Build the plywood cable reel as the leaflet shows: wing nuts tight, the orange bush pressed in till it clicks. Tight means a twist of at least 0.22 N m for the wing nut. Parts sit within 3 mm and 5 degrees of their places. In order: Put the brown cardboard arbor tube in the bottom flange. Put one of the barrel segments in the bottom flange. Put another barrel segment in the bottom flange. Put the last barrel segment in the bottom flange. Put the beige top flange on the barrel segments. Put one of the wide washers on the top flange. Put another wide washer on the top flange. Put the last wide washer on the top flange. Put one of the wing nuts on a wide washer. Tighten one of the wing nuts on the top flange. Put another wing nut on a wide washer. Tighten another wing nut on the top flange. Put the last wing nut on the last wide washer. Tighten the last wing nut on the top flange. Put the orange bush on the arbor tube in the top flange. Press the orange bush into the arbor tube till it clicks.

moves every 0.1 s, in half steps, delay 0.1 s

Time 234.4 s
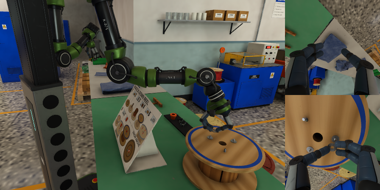C521 R580605412500600501418499557011t500486629i512514631m488514631e481545435 L402560605505597525419489558045t500532646i512469646m488469646e380547511

R522510415498516499500
R511510451
R504506478
hold
R497500497
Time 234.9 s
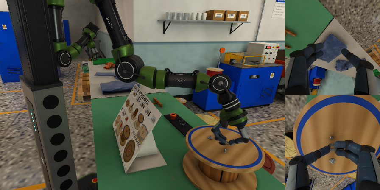C521 R585607395499600501424499565011t500486629i512514631m488514631e489542430 L402560604505597525419489558045t500532646i512469646m488469646e380547511

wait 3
R498498499
hold
R498498501
hold
hold
R487506493
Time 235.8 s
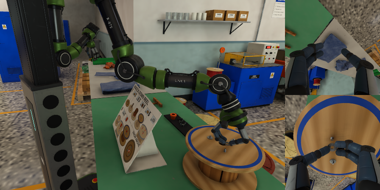C521 R585607395500600500424500565011t500486629i512514631m488514631e489542430 L402560605505597525419489558045t500532646i512469646m488469646e380547511

R481514485
R481522485
R488526491
R493528496
R496526499
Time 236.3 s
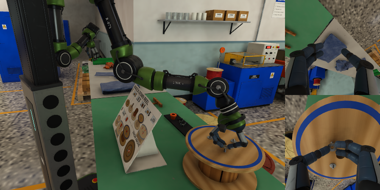C521 R583610393499600500424499565011t500486629i512514631m488514631e488542430 L402560605505597525419489558045t500532646i512469646m488469646e380547511

R498518501
hold
hold
hold
hold
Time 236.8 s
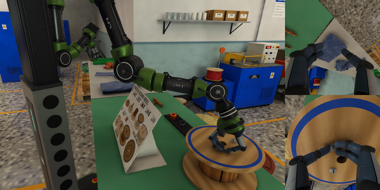C521 R583614393500600500424500565011t500486629i512513631m488514631e488542429 L402560605505597525419489558045t500532646i512469646m488469646e380547511

Rt500503498i500497498m500498499
Rt500501500i500500501m500500501
Rt500498500i500502500m500502500
Rt500497500i500503500m500503500
Rt500495500i500505500m500505500
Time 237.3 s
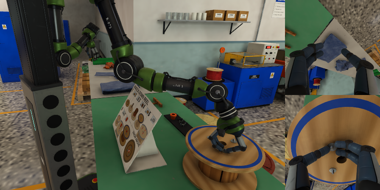C521 R583614393499600500424499565013t500485629i512514631m488515631e488542429 L402560605505597525419489558045t500532646i512469646m488469646e380547511

Ri500505500m500504500
hold
hold
R498488499
R498468499
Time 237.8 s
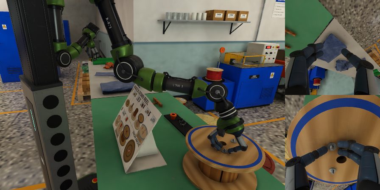C521 R583614393500600500424500565022t500480629i512519631m488519631e488542430 L402560605505597525419489558045t500532646i512469646m488469646e380547511

R496450499
R496438499
R496446499
R498464499
hold
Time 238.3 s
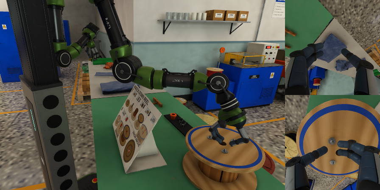C521 R582604393500600500424500565022t500480629i512519631m488519631e487543430 L402560605505597525419489558045t500532646i512469646m488469646e380547511

hold
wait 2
Rt500499500
Rt500493507i500506506m500506506
Rt500476516i500523515m500523515
Rt500457517i500542517m500542517
